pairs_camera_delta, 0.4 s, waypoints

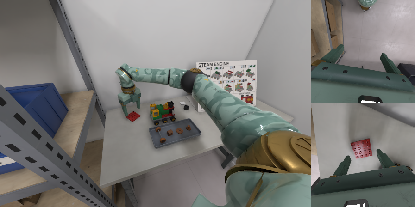R -131 36 589, 1 81 58, 66 -45 61, 78. L -401 420 -108, 1 81 59, 20 57 -79, 110. Base. Head -42 36. Camera 428, 0 -81 -59

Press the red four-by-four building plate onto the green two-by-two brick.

R: position x=-2 y=+10 z=+7 rotation rx=+0.3 ry=-0.4 rz=+0.1 | L: position x=+0 y=-1 z=+0 rotation rx=+0.0 ry=+0.3 rz=+0.5 | base forward=+0 left=+0 turn_left=+0.0 | head pan=+0.0 tilt=-0.1
